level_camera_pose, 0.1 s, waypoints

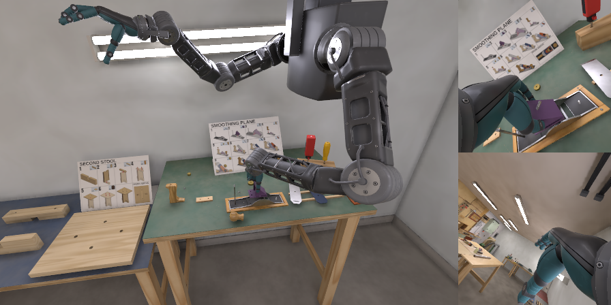R -377 -19 627, -70 57 -43, -49 -82 -30, 96, tips 15 -12 123, 21 106 124, 4 106 125, -13 107 122. L 90 578 747, 2 100 0, 10 0 -99, 26, tips 15 -18 124, 16 -74 125, 6 -45 63, -10 -43 56. Base. Camera 680, -3 47 88, 100 5 0
R406495407430557457451418470096t500500500i500500500m500500500r500500500 L523645437502600500510500401026t500500500i500500500m500500500r500500500 B500500500

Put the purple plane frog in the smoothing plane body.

R406495407430557457452418470096 L523645437502600500510499401011t504460485i505541484
